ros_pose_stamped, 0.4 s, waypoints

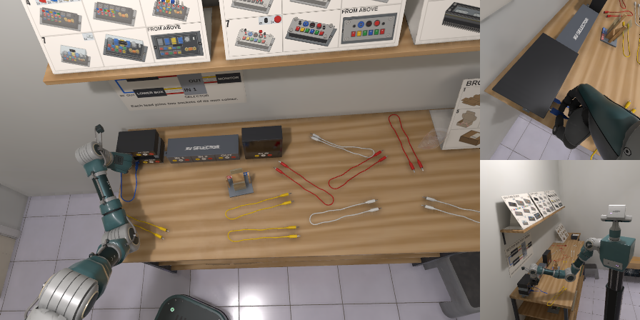R 380 -601 96, 46 -3 -89, -82 -39 -42, 0, tips 17 35 106, 19 56 108, 6 45 63, -10 43 56, -22 42 51. Base. Camera -384 -316 1276, 24 -35 -91, -92 -37 -10
pose: {position: {x: 0.3801, y: -0.6014, z: 0.0962}, orientation: {x: -0.807, y: 0.540, z: -0.206, w: 0.120}}
gripper: {position: 0.0000}
thumb: {thumb_x: 0.0173, thumb_y: 0.0352, thumb_z: 0.1059}
index: {index_x: 0.0186, index_y: 0.0556, index_z: 0.1079}
middle: {middle_x: 0.0061, middle_y: 0.0447, middle_z: 0.0628}
ring: {ring_x: -0.0100, ring_y: 0.0433, ring_z: 0.0557}
little: {little_x: -0.0221, little_y: 0.0423, little_z: 0.0508}
base: {forward: 0.0000, left: 0.0000, turn_left: 0.000}

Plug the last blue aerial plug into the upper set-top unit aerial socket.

pose: {position: {x: 0.3863, y: -0.6096, z: 0.0983}, orientation: {x: -0.807, y: 0.540, z: -0.207, w: 0.120}}
thumb: {thumb_x: 0.0213, thumb_y: 0.0562, thumb_z: 0.0928}
index: {index_x: 0.0236, index_y: 0.0356, index_z: 0.0929}
middle: {middle_x: 0.0061, middle_y: 0.0445, middle_z: 0.0630}
ring: {ring_x: -0.0099, ring_y: 0.0432, ring_z: 0.0554}
little: {little_x: -0.0211, little_y: 0.0413, little_z: 0.0508}
